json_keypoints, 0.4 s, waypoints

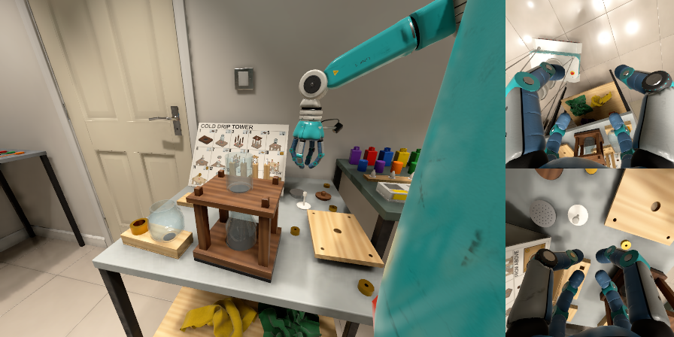R 330 -549 174, 1 1 -100, -2 100 1, 25, tips 0 -19 123, 19 0 123, 0 19 123, -19 0 122. L 307 319 378, 1 0 -100, 63 78 0, 77, tips 0 45 123, 45 0 123, 0 -46 123, -46 0 123. Base. Head -50 20. Camera 136 -71 335, 61 -72 -34, -77 -64 0
{"right": {"points": [329.0, -549.8, 293.5, 330.5, -571.4, 173.4, 329.6, -526.6, 173.7], "thumb": [0.0, -19.3, 122.7], "index": [18.9, 0.0, 122.7], "middle": [0.0, 18.8, 122.7], "ring": [-18.7, 0.0, 122.4]}, "left": {"points": [306.1, 319.3, 497.9, 337.7, 356.7, 378.0, 276.2, 281.0, 377.9], "thumb": [0.0, 45.4, 122.7], "index": [45.0, 0.0, 122.7], "middle": [0.0, -45.5, 122.8], "ring": [-46.1, 0.0, 123.3]}, "base": [0.0, 0.0, 0.000], "head": [-0.871, 0.348]}

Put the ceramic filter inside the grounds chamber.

{"right": {"points": [331.9, -587.5, 219.5, 331.9, -610.3, 99.4, 334.4, -564.1, 99.6], "thumb": [0.0, -19.8, 122.8], "index": [19.9, 0.0, 122.6], "middle": [0.0, 19.6, 122.8], "ring": [-19.9, 0.0, 122.8]}, "left": {"points": [306.1, 319.7, 498.4, 337.7, 357.4, 378.5, 275.8, 281.7, 378.3], "thumb": [0.0, 45.3, 122.7], "index": [45.3, 0.0, 122.5], "middle": [0.0, -46.1, 122.7], "ring": [-46.0, 0.0, 123.4]}}
